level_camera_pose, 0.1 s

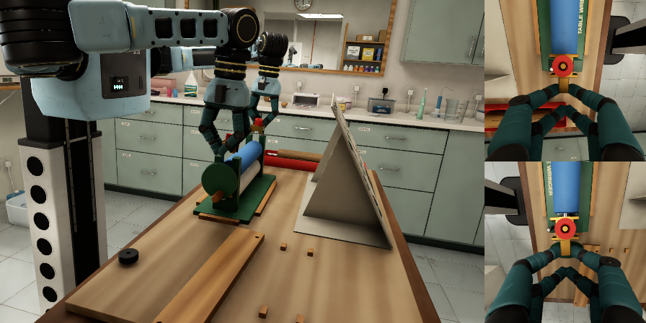R -30 155 635, -6 100 3, 96 6 -28, 7, tips 18 -11 129, 19 13 130, -19 6 130, -19 -3 130. L 68 156 977, -7 100 1, -96 -7 27, 7, tips 19 10 129, 19 -14 130, -19 -4 131, -19 5 131. Base. Camera 340, 2 28 96, 100 -6 0
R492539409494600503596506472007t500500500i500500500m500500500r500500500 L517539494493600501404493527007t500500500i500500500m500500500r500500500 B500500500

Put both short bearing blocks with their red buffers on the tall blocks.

R492540409494600505595507470000t500526484i500461472m500464470r500536468 L516541495493600501404493528000t500476486i500540470m500539466r500461466
